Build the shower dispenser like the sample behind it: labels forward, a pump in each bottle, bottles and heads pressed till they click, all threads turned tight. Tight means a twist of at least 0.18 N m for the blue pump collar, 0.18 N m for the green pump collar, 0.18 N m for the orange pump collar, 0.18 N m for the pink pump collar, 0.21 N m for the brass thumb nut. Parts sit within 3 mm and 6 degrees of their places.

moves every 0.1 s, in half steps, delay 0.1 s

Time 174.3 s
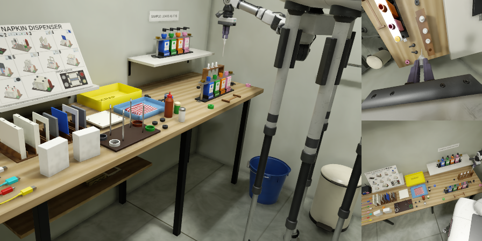C522 R578566786501600501425500566010e649531735

R510528384e568498489
R510528386e556506492
R509526392e546506492
R508526402e535506493
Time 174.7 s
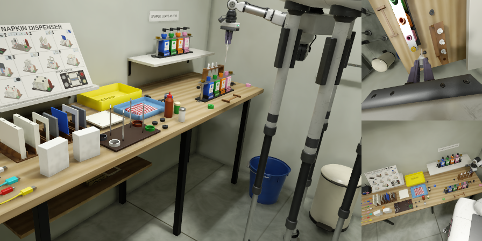C522 R580572762500600500425500566010e664530733

R505528432500502500500
R503530462
R500522486
hold
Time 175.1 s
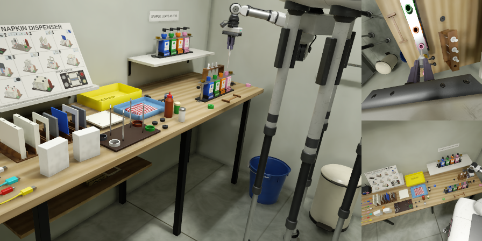C522 R581577747501600501426500567010e669531732

hold
hold
R500500500
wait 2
R498520500
R498546502
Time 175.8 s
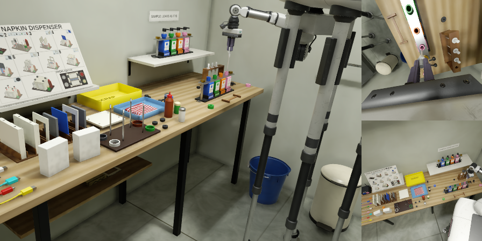C522 R581580747500600500426500567010e669533733

R498576502
R498592502e507544507
R500586500e507540505
R500570500e508532503
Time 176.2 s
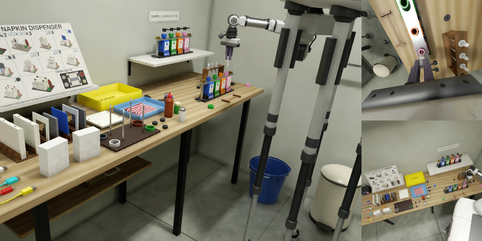C522 R581595747501600500426500567010e670539734

R500552500e504526503
R500540500e502522502
R500532500e500518502
R500530500e504512501
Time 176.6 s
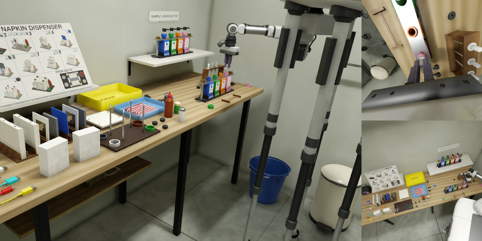C522 R581605747500600500426500567010e670545735

R500518500
hold
hold
R500500500500500500516
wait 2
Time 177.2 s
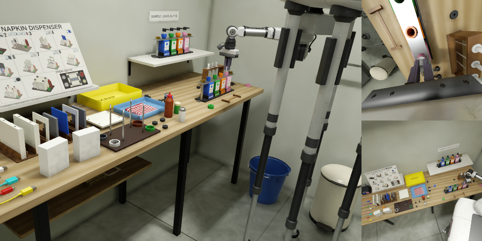C522 R581609747500600500426500567010e670547735

hold
hold
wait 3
R500482500
R499462504
